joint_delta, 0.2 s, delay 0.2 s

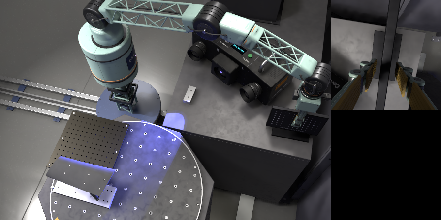R joints 13 67 39 0 74 -15, 1078 -250 141, -1 0 -100, 2 -100 0, 48. Torso joints 211. Camera 825 -1145 1644, -21 45 -87, 95 29 -8

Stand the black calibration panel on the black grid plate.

R501499511501487499500
